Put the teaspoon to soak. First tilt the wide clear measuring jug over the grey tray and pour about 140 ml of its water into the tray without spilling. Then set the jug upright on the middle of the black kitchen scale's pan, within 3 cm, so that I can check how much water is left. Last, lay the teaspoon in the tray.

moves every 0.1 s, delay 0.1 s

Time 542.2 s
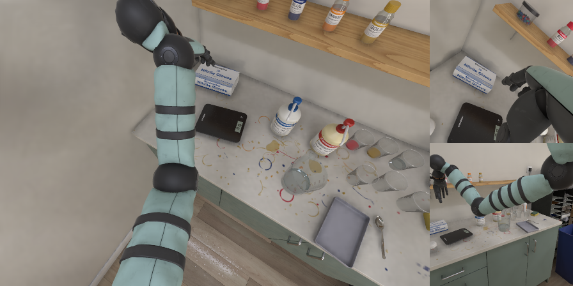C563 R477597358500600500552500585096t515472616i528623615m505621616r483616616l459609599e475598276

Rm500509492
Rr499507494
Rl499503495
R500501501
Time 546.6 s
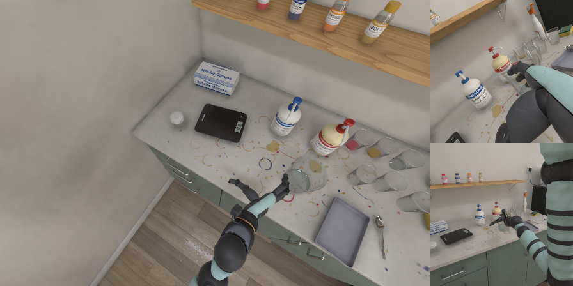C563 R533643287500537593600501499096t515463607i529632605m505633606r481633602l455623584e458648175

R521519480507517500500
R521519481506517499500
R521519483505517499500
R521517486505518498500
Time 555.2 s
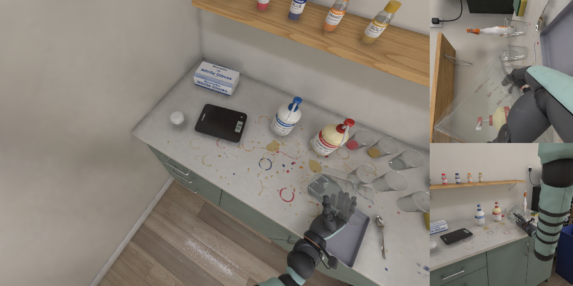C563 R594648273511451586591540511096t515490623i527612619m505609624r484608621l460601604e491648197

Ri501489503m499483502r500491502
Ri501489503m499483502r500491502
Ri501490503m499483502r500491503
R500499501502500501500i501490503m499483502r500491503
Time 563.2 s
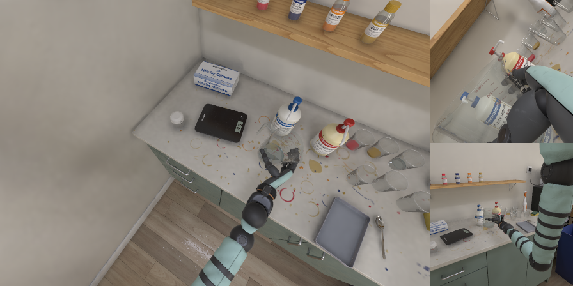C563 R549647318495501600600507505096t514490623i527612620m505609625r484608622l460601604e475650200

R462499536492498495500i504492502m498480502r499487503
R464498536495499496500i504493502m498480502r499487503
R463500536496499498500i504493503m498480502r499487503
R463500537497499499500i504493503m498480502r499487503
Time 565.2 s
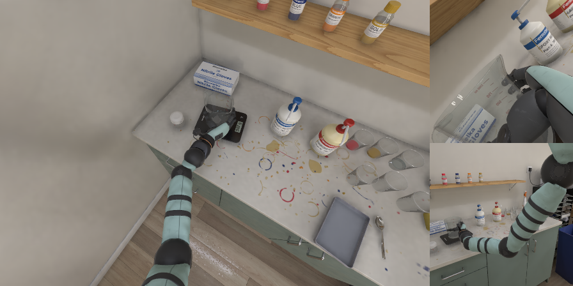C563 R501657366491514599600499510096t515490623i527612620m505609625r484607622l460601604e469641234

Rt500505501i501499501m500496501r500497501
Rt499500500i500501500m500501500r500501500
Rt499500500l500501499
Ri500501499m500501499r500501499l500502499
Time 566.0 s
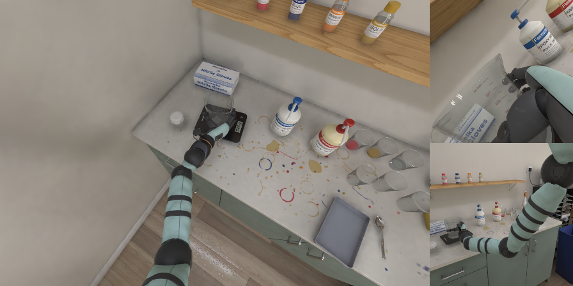C563 R501658366490514599600500510096t515487623i527616617m505613623r483611620l460603602e469641234

Ri502513490m500508494r499509493l497511491
Rt500489493i501510492m500509493r499509493l497514488
Rt500493493m500510492r499507494
Rt500496495m500506495r499507494
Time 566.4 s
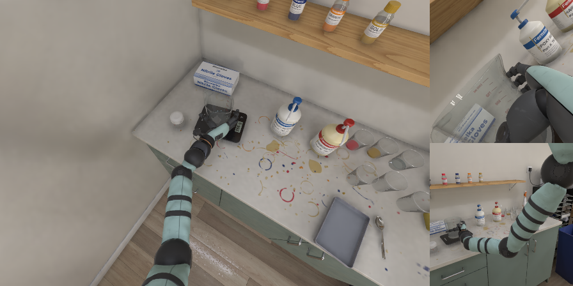C563 R501658366490514599600500510096t515469614i529631606m505624614r482622612l457615593e469641234

Rt500497496i500501499l499504496
R500500499t500499499
R501500495
R501499490
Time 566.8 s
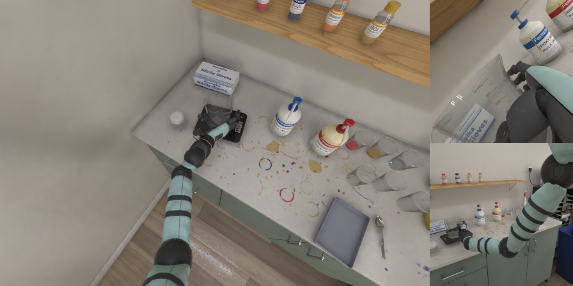C563 R501658366490514599600500510096t515466609i529632604m505628611r482627607l456620588e469641234

R502498482
R503497476
R504494470i500499501
R503489469i500498502
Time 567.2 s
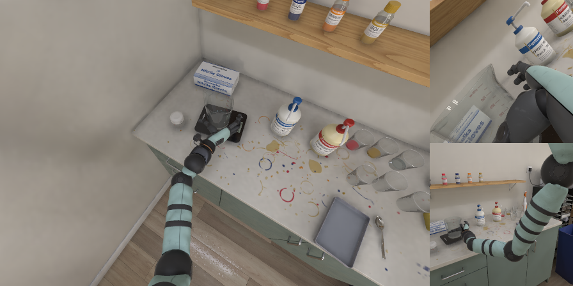C563 R502656357491514599600500510096t515466609i529632604m505628611r482628607l456620588e469646222

R503487473i500498503
R502486479i500498503
R501488486i500497503
R501493491i500497502
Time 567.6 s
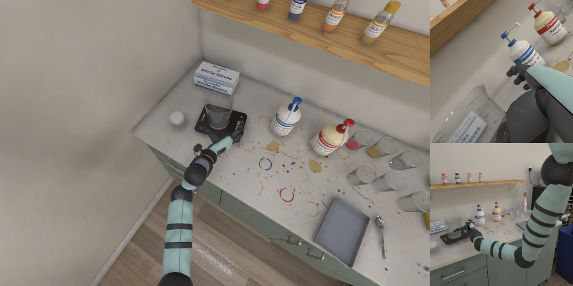C563 R503651345491514599600500510096t515466609i529630608m505628611r482628607l456620588e470648212

R501496496
R500499499
hold
hold
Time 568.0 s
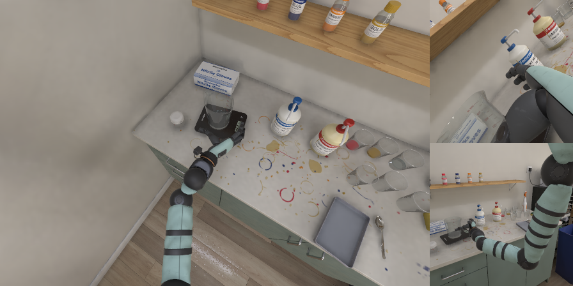C563 R503649344490514599600500510096t515466609i528627609m505628611r482628607l456620588e470649211

R505501497499500500500t501502501i500498502m500497502r500498502l501497503
R511501493497500501500t500504505i499495505m500494505r501495505l501494506
R520502486494501501500t500508507i499492507m500491507r501492507l502492507
R526502481492502500500t500511507i499490508m500490508r501490507l502493506
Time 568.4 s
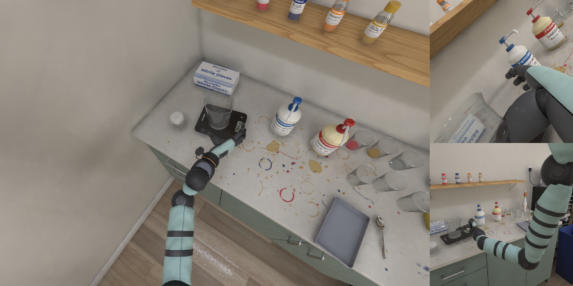C563 R506650342491517598600501509096t515469613i528624613m505624614r482624610l458614594e470649209

R535503476491502500500t500512506i499489507m500489507r501489507l502493505
R540503473489502501500i499489506m500489506r501489507l502493505
R543503471488503501500i499489506m500489505r501489506l502493504
R543503471488503500500t500503501i499490505m500489503r501489503l501494504
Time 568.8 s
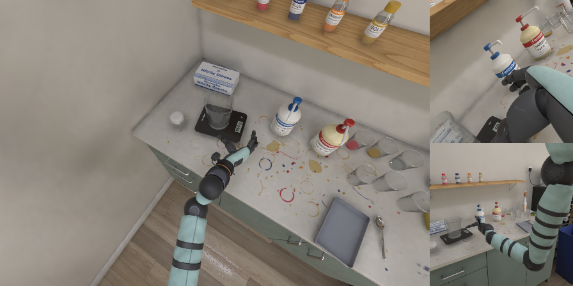C563 R522652330493532595600503506096t515482621i526610622m505610623r483611620l460602603e472650203

R543503471488503500500t500503502i499489503m500489501r501489501l502493504
R543503471489503501500t500504502i499489501m500489500r501490500
R543503472489502501500t500506503i499490500m500490500r501490500l501494503
R543503472488502501500t500508502i499491499m500490500r501490500l501493503
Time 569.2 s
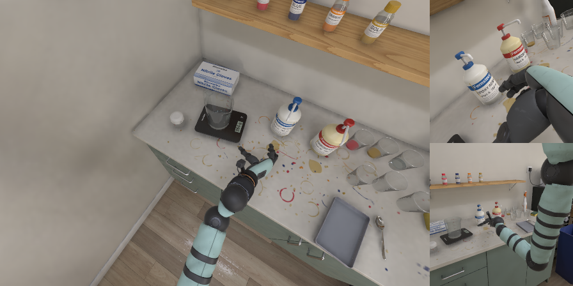C563 R541654317497548588600505501095t515486622i525596626m505595625r485596621l462595607e475650202

R543503472488503501500t500510502i499491500m500490500r501490500l502491502
R543503471488503500500t500512501i499490500m500489500r501490500l502491501
R543503471488503500500t500510500i499490500m500489500r501489500l502491500
R543503472488503501500t500508499i499489500m500489500r501489500l502491500
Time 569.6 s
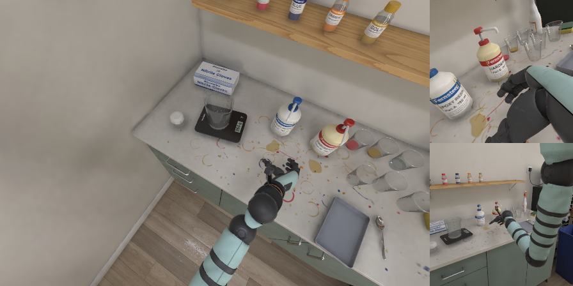C563 R560656304499563578600506496068t515499625i524583625m505582625r486583621l464583609e481649205

R543503472488503501500t500509500i499490500m500493500r501489500l502490500
R543504472488503501500t500510500i500495500m500495500r500495500l501496500
R543504472488503501500t500511500i500496500m500496500r500497500l501496500
R544504472488503500500t500511500
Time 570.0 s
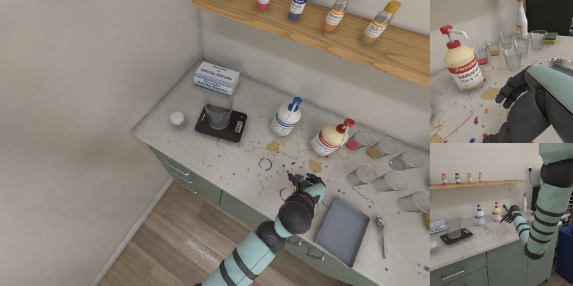C563 R579658291501576565599507491047t515511625i523573625m505572625r487572621l466573609e492646209

R544504471488503500500t500511500i500498500r500499500
R543505472488503501500t500508499i500495499m500498499
R543505472488503501500t500501500i500499500m500501500
R543505472488502501500t500501500m500501500
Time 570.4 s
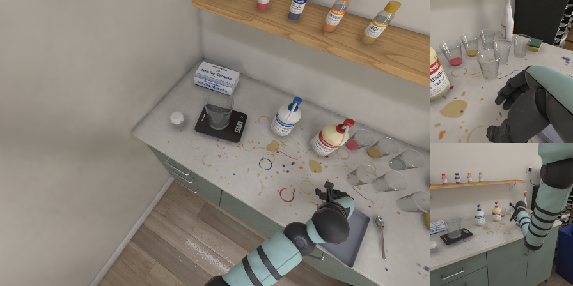C563 R598660277502586551599506486031t515523624i522569625m505570625r487571621l467571610e504641214

R543506472487503500500
R544506472487503500500i500501500
R543507473488503501500
R543508471488503500500
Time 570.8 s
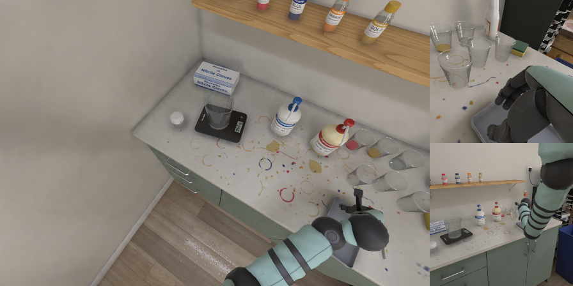C563 R617663264502594534598505481033t515523624i523570625m505571625r487571621l467571610e518632219

R543508473488503500500
R542509474488503500500
R536509477489503500500
R529509481491502500500
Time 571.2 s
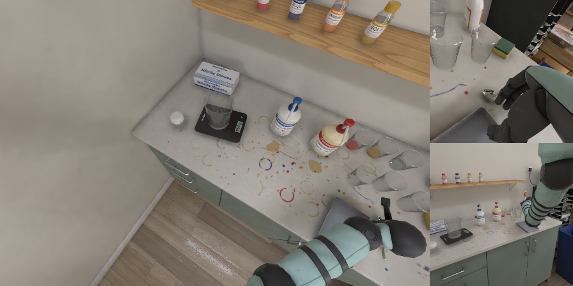C563 R636667251502599517597502477033t515523624i523570625m505571625r487571621l467571610e533619222

R521508488494501500500
R513506493496501499500
R505504497
R501501499
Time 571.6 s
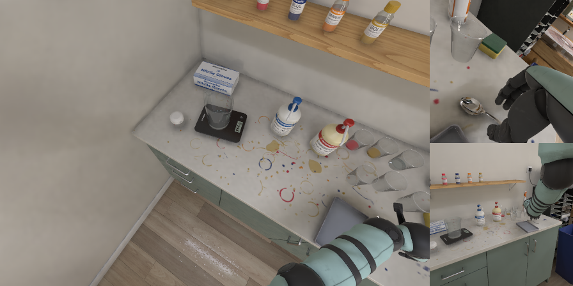C563 R643670246502600509597500475033t515523624i523570625m505571625r487571621l467571610e538613223

R501499500500500500500
hold
R500500501
hold
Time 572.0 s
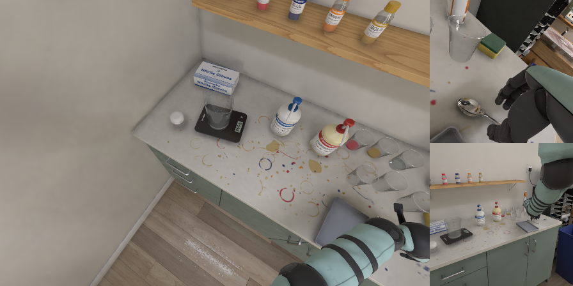C563 R644670246502600508597500475033t515523624i523570625m505571625r487571621l467571610e539612223

R500502500
R501504500
R501506500
R501505500500499500500
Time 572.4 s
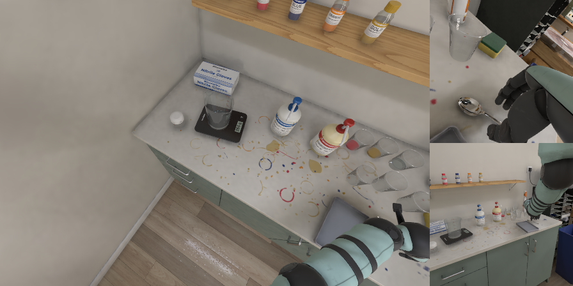C563 R644672246502600508597500475033t515523624i523570625m505571625r487571621l467571610e539612223

R500505500
R500505500
R500505501
R501505500
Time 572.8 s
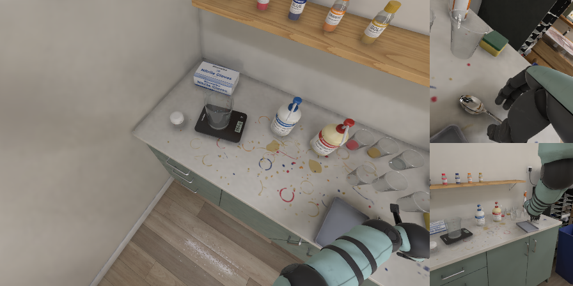C563 R644674246502600508597500476033t515523624i523570625m505571625r487571621l467571610e539612222

R500506500
R500506500
R500506500
R500505500
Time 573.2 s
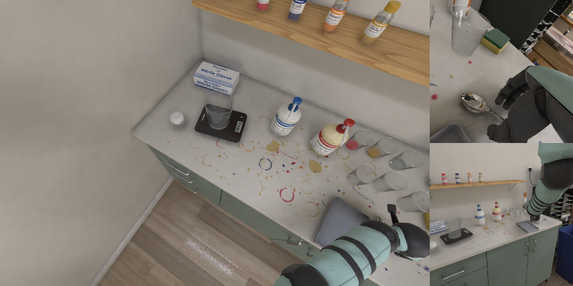C563 R644677246502600508597500476033t515523624i523570625m505571625r487571621l467571610e540611222

R500505500
R500505500
R500505500
R500506500m500500501
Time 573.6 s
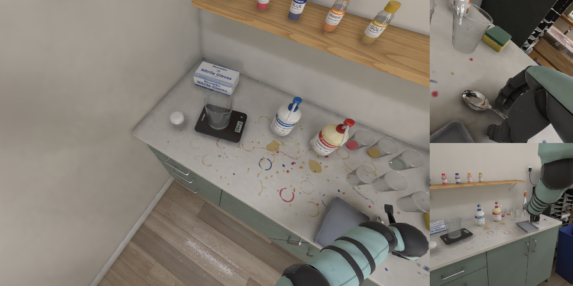C563 R645678246502600508597500476032t515523624i523570625m505570625r487571621l467571610e540611222

R499500500t500501500m500501501
hold
hold
Rm500501501
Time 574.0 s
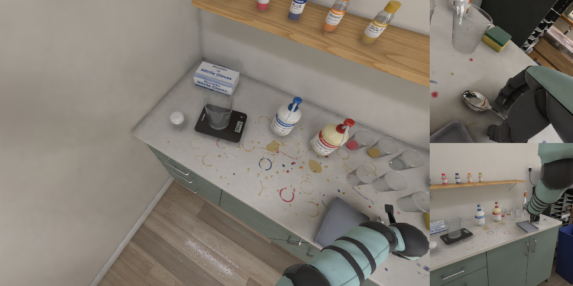C563 R645678246502600508597500476032t515523624i523570625m505570625r487571621l467571610e540611222

hold
hold
R500501499t500503500i500498500m500498500r500498500l501497500
Rt500505500i500495500m500495500r500495500l501495500
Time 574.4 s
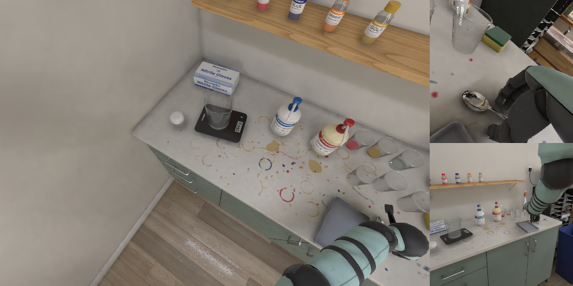C563 R645678246502600508597500476032t515523624i523570625m505570625r487571621l467571610e540611222

Rt500505500m500495500l501495500
Rt500505500i500495500m500495500r500495500l501495500
Rt500505500i500495500m500495500r500495500l501494500
Rt500504500i500495500m500495500r500495500l501494500
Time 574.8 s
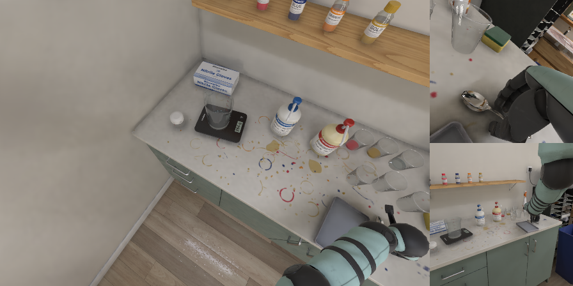C563 R645678246502600508597500476021t515529624i522565625m505565625r488566621l468565610e540611222

Rt500504500i500495500m500495500r500495500l501494500
Rt500505500i500495500m500495500r500495500l501494500
Rt500505500i500495500m500495500r500495500l501494500
Rt500505500i500495500m500495500r500495500l501494500
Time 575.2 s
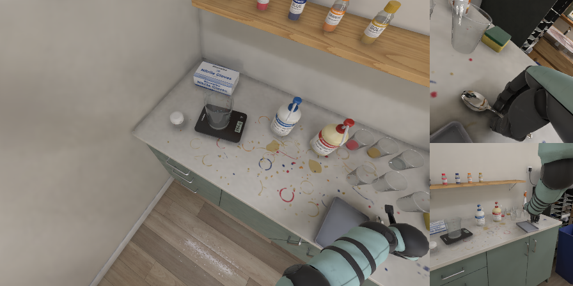C563 R645678246502600508597500476008t515535625i521558625m505558625r488558622l470557610e540611222

Rt500505500i499495500m500496500r500495500
Rt500501500m500501500r500495500
Rt500505498i500498499m500500499r500496500
Rr500499500
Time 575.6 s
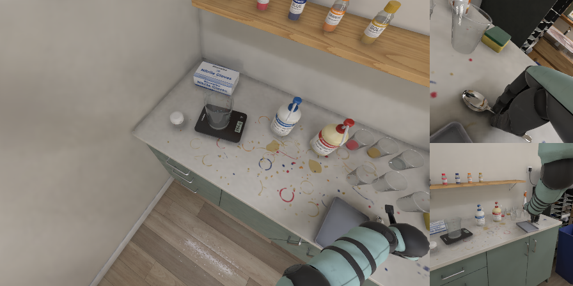C563 R645678246502600508597500476003t515537625i521555626m505555625r489554622l471552610e540611222

Rt501508498i500497499m500497500r500499500l500498500
Ri500496499
hold
hold
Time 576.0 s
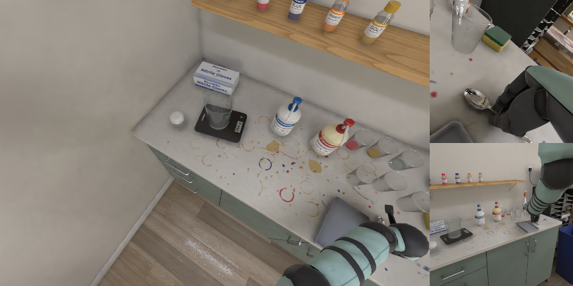C563 R645678246502600508597500476002t515538625i521555626m505555625r489552622l471550610e540611222

R499495500
R499488500
R500480501t500506498i500495498r500498499
R499474501500499500500
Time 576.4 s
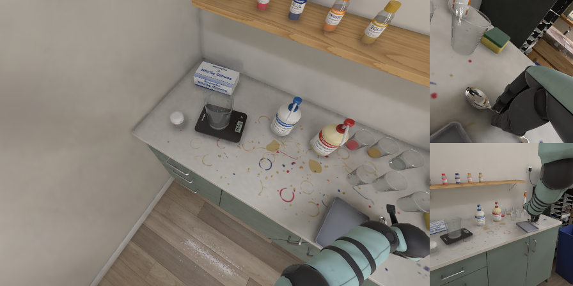C563 R644675246502600508597500476002t515538625i521555626m505555626r489552622l471550610e539612222

R493472502
R484475503500499500500
R469485506500497500500
R457495507500496500500
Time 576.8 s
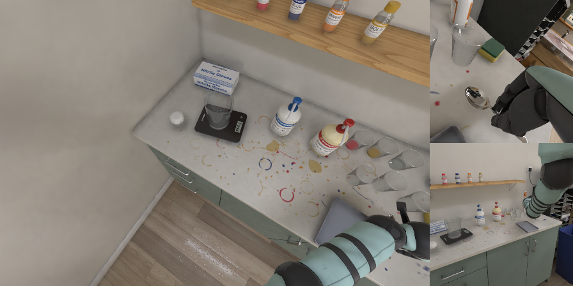C563 R639663247502600509597500477002t515538625i521554625m505555626r489551621l471550610e533618223

R451500509500495501500
R452501509500495501500i500497499
R457506508499496500500
R463512506499497501500
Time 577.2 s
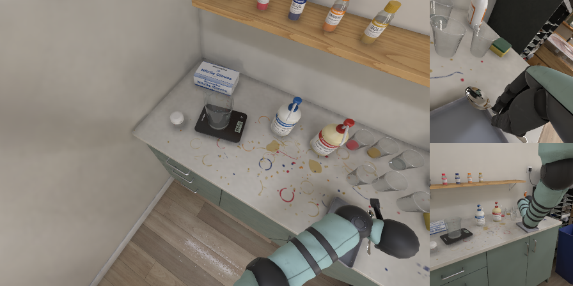C563 R619663251502600509599499484002t515538625i521554625m505555626r489551621l471550610e519630224

R477517504500498501500
R490520502
R496520501
R499518501
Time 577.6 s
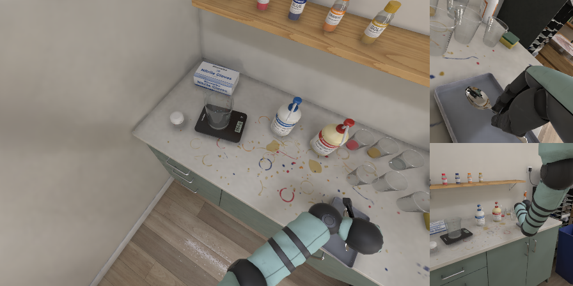C563 R610671252501600509599500487002t515538625i521554625m505555626r489551621l471550610e513635222

R500516499
R500513499
R500507500
hold
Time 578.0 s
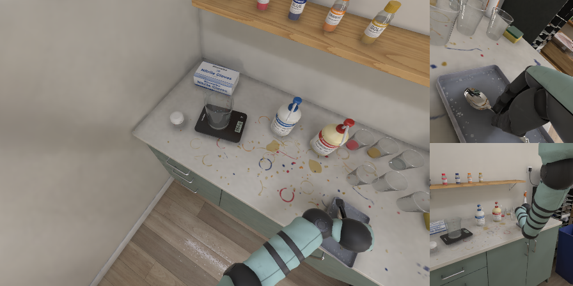C563 R610677252501600509599500487002t515538625i521555626m505555626r489550621l471550610e511636220

Rm500497498r500502501
hold
hold
hold
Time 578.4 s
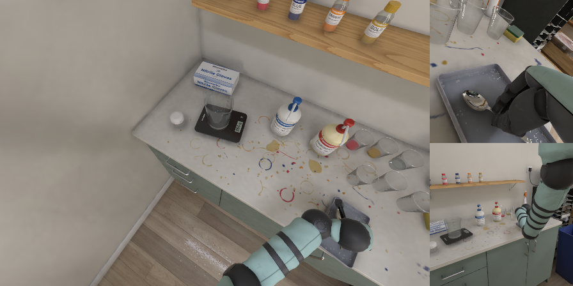C563 R610677252501600509599500487002t515538625i521555626m505554625r489550621l471550610e511636220

R500501500
hold
hold
hold
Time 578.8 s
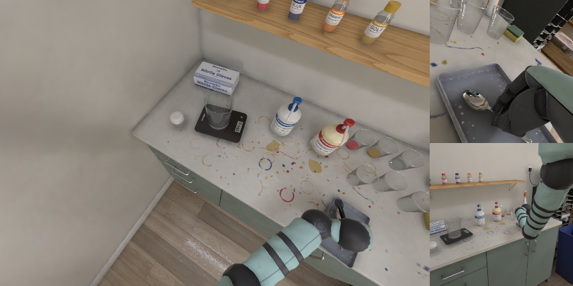C563 R610677252501600509599500487002t515538625i521555626m505554625r489552622l471550610e511636220

hold
Rm500499500
hold
Rr500499500
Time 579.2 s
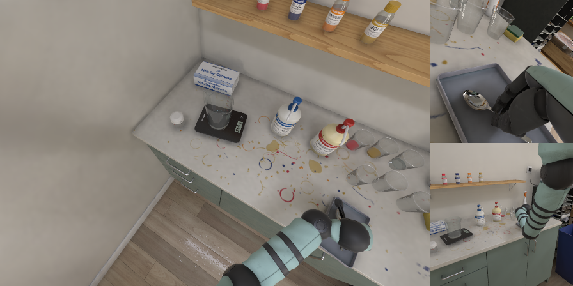C563 R610677252501600509599500487002t515538625i521555626m505555625r489552622l471550610e511636220

Rt500504499i500499500m500501500r500502500l499503500
Rt500495500i501506500m500508500r499510500l497513501
Rt500488500i501515501m500510500r499515500l496521501
Rt500486499i501514500m500514500r499510500l497514500
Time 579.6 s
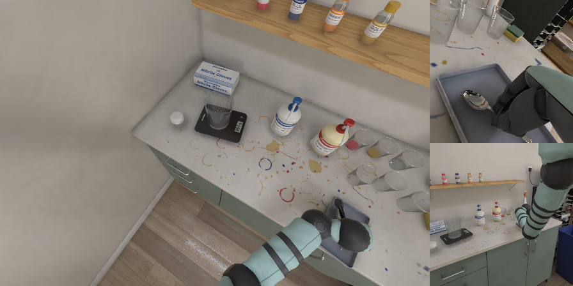C563 R610677252501600509599500487008t515536625i521558626m505559625r488558622l470558610e511636220

Ri501509499m500511500r499510500
Rt500495500m500509500l499503499
Rm500506500
Rr500501500
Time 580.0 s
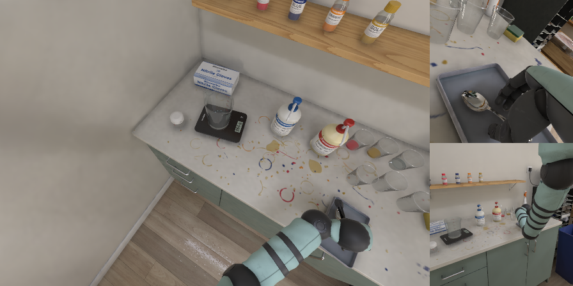C563 R610677252501600509599500487033t515523624i523570625m505572625r487570622l467570610e511636220

R500496500m500501500
R500489500
R498478499500499499500m500497500
R496469498501498497500m500496501
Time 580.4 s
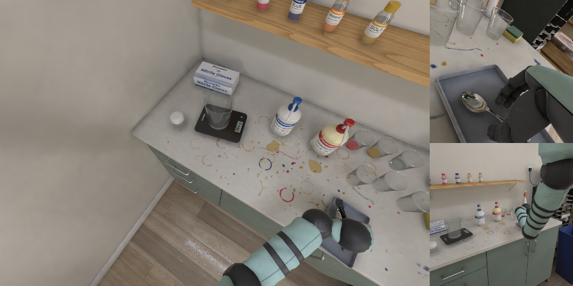C563 R610674252501600509599500487034t515523625i523570625m505574625r487570622l467571610e512635221

R490464496502496493500
R482462492504494489500
R479466490505494488500
R481471491504494488500
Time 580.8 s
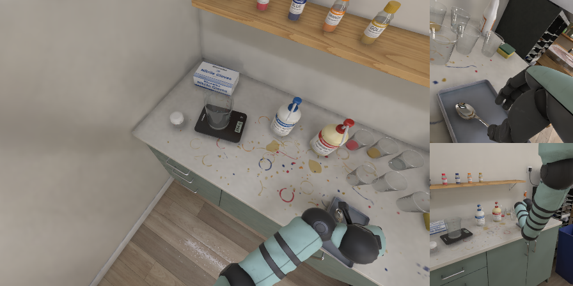C563 R604658250514598514599487493033t515523625i523570625m505570626r487570622l467571610e505640217

R486477494503495491500
R491486496502497494500
R496492498502498496500
hold
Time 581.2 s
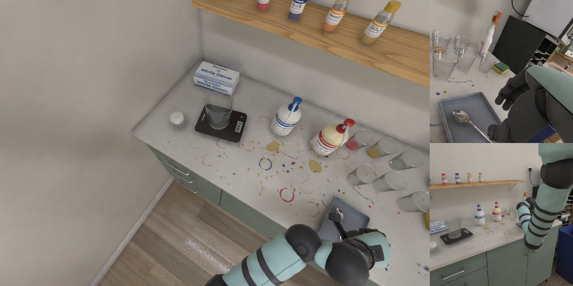C563 R600649248525595519597475499033t515523625i523570625m505570626r487570622l467571610e498644212

hold
hold
hold
hold
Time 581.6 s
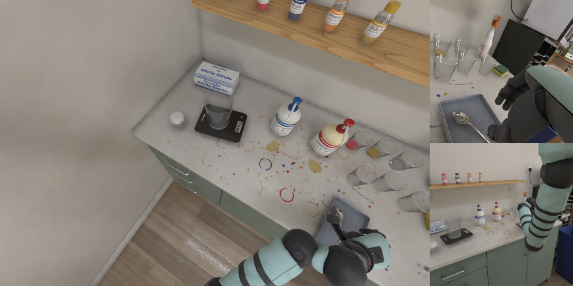C563 R599649248525595520597474499033t515523625i523570625m505570626r487570622l467571610e498644211

hold
hold
hold
hold
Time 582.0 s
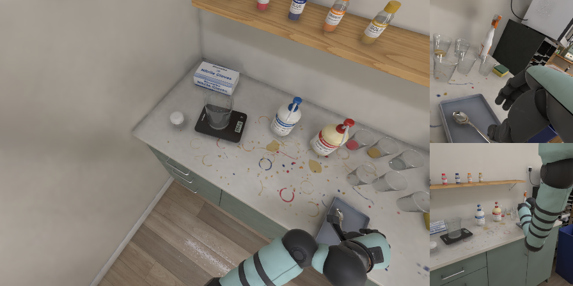C563 R599649248525595520597474499033t515523625i523570625m505570626r487570622l467571610e498644211

hold
hold
hold
hold
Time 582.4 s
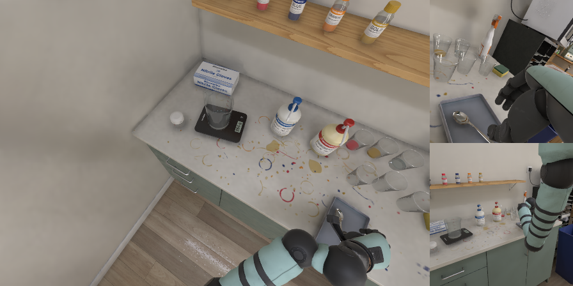C563 R599649248525595520597474499033t515523625i523570625m505570626r487570622l467571610e498644211

hold
hold
hold
hold
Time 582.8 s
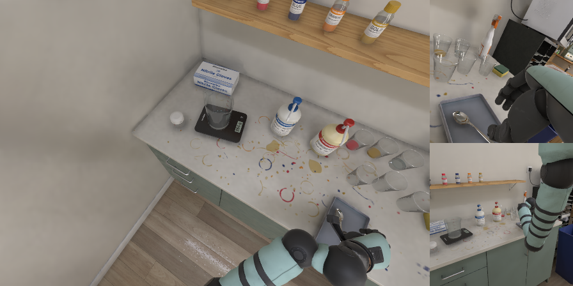C563 R599649248525595520597474499033t515523625i523570625m505570626r487570622l467571610e498644211

done
